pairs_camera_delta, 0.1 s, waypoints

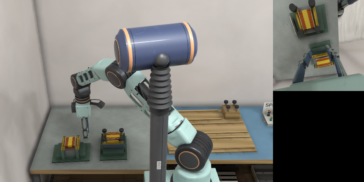R -229 193 1734, 1 85 52, 9 52 -85, 59. Base. Camera 1170, -1 -85 -52

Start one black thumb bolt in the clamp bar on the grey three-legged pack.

position x=+128 y=-43 z=+27 rotation rx=-0.2 ry=-9.7 rz=-6.3 grip=-5 | base forward=+0 left=+1 turn_left=+0.0
